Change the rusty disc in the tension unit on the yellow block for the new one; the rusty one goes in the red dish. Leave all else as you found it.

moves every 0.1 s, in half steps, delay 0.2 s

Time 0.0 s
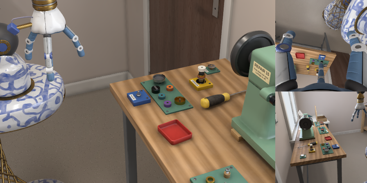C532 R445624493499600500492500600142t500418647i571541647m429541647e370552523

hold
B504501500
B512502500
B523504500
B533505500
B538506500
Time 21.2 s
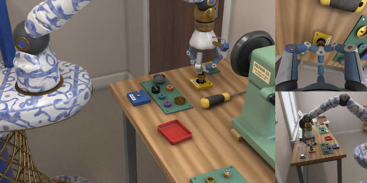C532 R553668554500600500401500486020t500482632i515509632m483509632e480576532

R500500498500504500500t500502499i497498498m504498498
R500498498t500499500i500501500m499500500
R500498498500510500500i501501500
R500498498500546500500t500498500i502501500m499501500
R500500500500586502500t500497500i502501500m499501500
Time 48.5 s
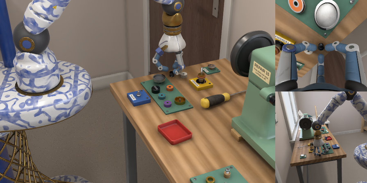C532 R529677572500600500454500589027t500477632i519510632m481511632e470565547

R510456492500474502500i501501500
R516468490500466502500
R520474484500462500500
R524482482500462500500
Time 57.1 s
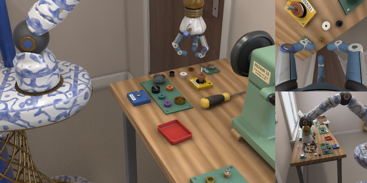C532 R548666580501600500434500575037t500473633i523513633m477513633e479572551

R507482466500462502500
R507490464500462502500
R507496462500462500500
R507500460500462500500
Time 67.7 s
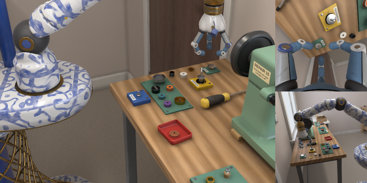C532 R563662573500600500418500557046t500469632i527515633m473516633e487582547

R506558514
R502548502
R500532498
R500516498
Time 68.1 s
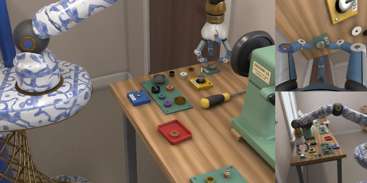C532 R566674579499600500416500553046t500469632i527515633m473516633e492591552

hold
hold
hold
hold
hold
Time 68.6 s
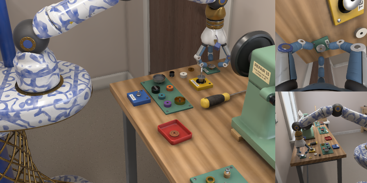C532 R566677579500600500416500554046t500469632i527515633m473516633e493592551

hold
R498506502t500504500i495498500m504497500
R498512504
R498512502t500503500i495497500m504497500
R500506500t500505500i495497500m505497500
Rt500505500i495497500m505497500
R500500500i495497500m505497500
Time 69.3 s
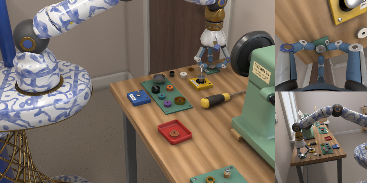C532 R566679579500600500416500554037t500472632i523513633m477513633e493592552

Rt500503500i495497500m505497500
Rt500503500i495497500m505497500
Rt500503500i495497500m505497500
Rt500504500i499500499m501500499
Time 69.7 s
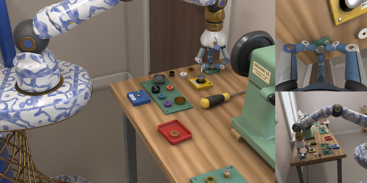C532 R566679579500600500416500554026t500477633i517510633m482510633e493593552

Rt500500499i498499499m502499499
Rt500502498i495497497m505498497
Rt500502498i495496497m506496496
hold
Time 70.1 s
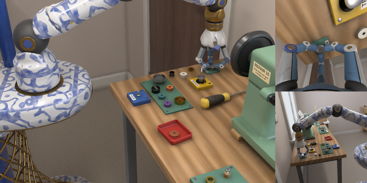C532 R566679579500600500416500554021t500480633i515509633m484509633e493593552

Ri495497497
R500498500
R500488500
R500474500
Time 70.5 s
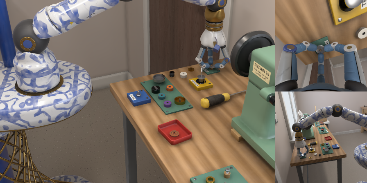C532 R566679579500600500416500554021t500479632i515508633m484509633e493593552

R500458500
R500446498500498500500
R496438494500494500500
R494434490500488500500
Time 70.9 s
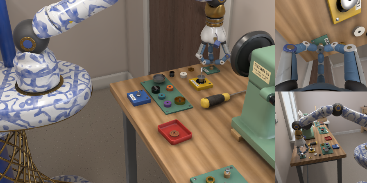C532 R566674579500600500416500554021t500479633i515508633m484508633e492591552

R488444480500476500500
R483458468500468500500
R479472458500464500500
R477484452500464500500
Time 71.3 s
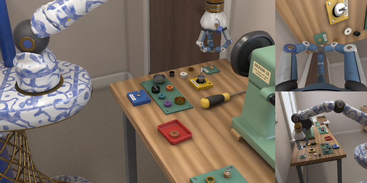C532 R565661577500600500411500545021t500479633i515508633m484508633e489585550

R475494450500464502500
R473498449500464502500
R475498450500464500500
R475500450500464500500
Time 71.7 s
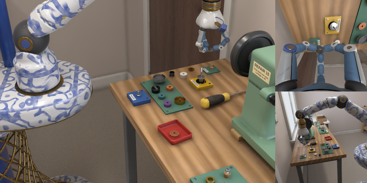C532 R560657567500600500402500519021t500479633i515508633m484508633e484578542

R477500456500468500500
R481500464498476502500
R490500480498486502500
hold
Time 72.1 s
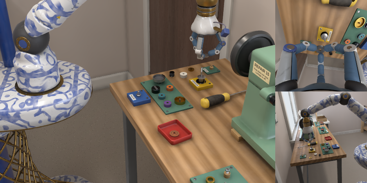C532 R554657557501600500400501493021t500479633i515508633m484508633e478573534

R500498498
hold
hold
hold
hold
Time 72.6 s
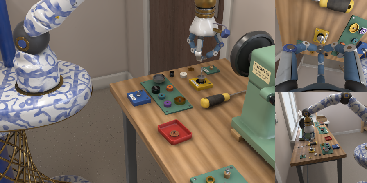C532 R553657554500600500401500487021t500479633i515508633m484508633e477572533

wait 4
R500502500t500504498i496497498m506498497
R498508500
R498518500
R500528500
R500532500
R500530500
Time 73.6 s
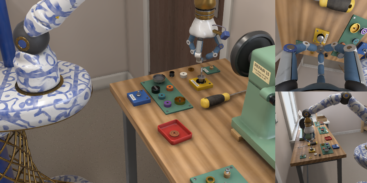C532 R553659554500600500401500487021t500479632i515508633m484509633e478573532

R500520500
R500512500
R500510500
R500512500
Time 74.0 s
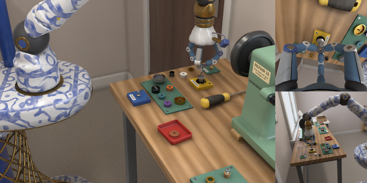C532 R553665554500600500401500487021t500479632i515509633m484509633e479575532

R500518500
R498526500
R500528500
R500526500
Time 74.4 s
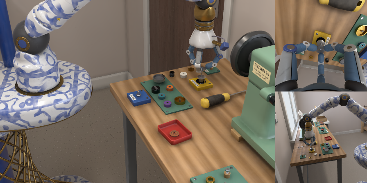C532 R553668554500600500401500487021t500479632i515509634m484509633e480576532

R500520500t500503498i495496497
R500514498
hold
R500502500
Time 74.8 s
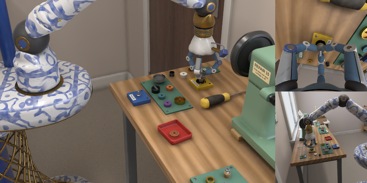C532 R553674554500600500401500487021t500480632i515508634m485509633e482578532

hold
hold
hold
hold
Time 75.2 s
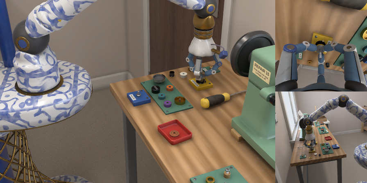C532 R553674554500600500401500487021t500479632i515508633m485509633e482578532

hold
Ri495497496m504497498
hold
hold
hold
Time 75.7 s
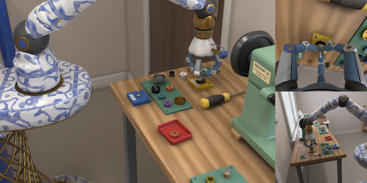C532 R553674554500600500401500487021t500479632i515508633m485509633e482578532

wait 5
Ri496498498m504497498
Rt500502499i498499499m502498499
R500500500500502500500t500499500i501500500m500501500
Rm499501500
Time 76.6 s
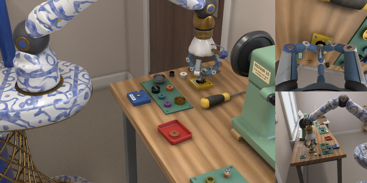C532 R553674554500600500401500487021t500479632i515508633m484509633e482578532

Rt500498500i502501500m498501500
Rt500497500i502502500m497502500
R500496500t500494500i507505500m493504500
R500480500t500493500i508505500m492505500
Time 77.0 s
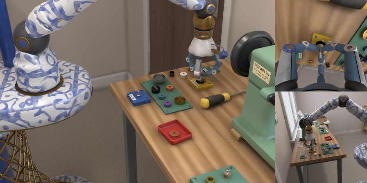C532 R553675554500600500401500487023t500478632i516508633m483509633e482578532

R500462500t500496500
R498448500500502500500i504503500
R500444502500506500500
R498458512500518500500
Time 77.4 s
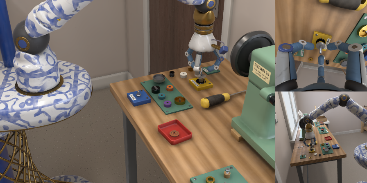C532 R553669554500600500401500488039t500471632i523513633m476514633e481576532

R494476524502530500500
R495488532500536500500
R493496536500536500500
R493500540500536500500
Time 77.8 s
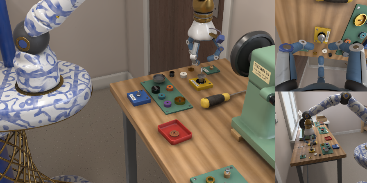C532 R552661557500600500400500504041t500471632i525514633m475514633e478573534

R493500538500536500500
R493500538500536500500
R493500538502536500500
R493500538502536500500
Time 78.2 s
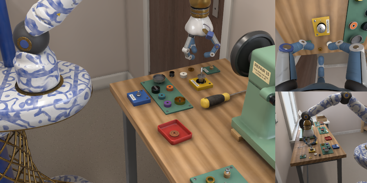C532 R551661566500600500405500531041t500471632i525514633m475514633e478572540

R493500536500536500500
R493506536500536500500
R495512536500536500500
R497520530500536500500
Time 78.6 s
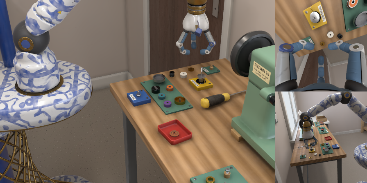C532 R549661574500600500417500556041t500471632i525514633m475514633e477571545

R496526524500536500500
R496538516500528500500
R498546512502516500500
R498554504
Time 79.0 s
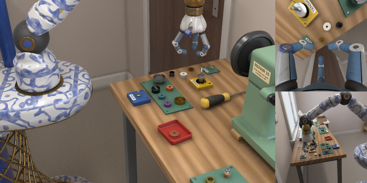C532 R548666580500600500435500576041t500471632i525514633m475514633e479572550

R500556500
R500546500500500500500
R500532500
R500516500
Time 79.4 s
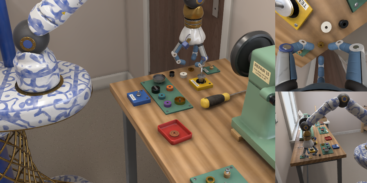C532 R548678581500600500439500579041t500471632i525514633m475514633e482576551

hold
hold
hold
hold
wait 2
